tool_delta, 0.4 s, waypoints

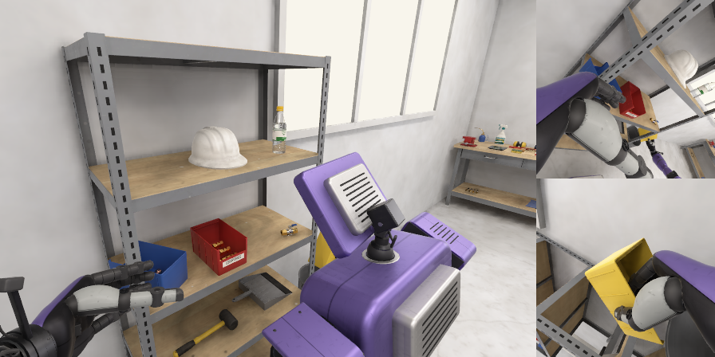R 456 1077 1566, -75 -28 -61, -60 -13 79, 0, tips 27 67 217, 37 94 219, 8 88 217, -22 87 212, -48 92 191. L -255 450 545, 78 17 60, 63 -25 -74, 168, tips 26 19 216, 37 -183 218, 7 -183 219, -22 -184 213, -49 -181 180. Camera 1701, 0 33 94, 100 -1 0

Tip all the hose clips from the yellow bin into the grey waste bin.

R500498502500504498500t500517494i499483493m500499499r500500500l500500500 L500500500500500500500t500500500i500500500m500500500l500500500
